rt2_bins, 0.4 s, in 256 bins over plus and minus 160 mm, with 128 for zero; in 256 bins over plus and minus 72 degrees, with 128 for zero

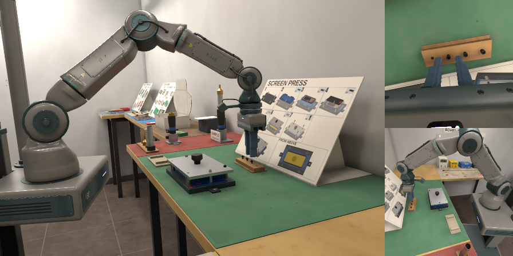R 648 38 51, 0 0 -100, -15 99 0, 22. Base. Camera 430 -882 283, 4 99 -16, 100 -5 -6

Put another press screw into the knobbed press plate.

0 128 128 126 127 128 129 203 128 128 128
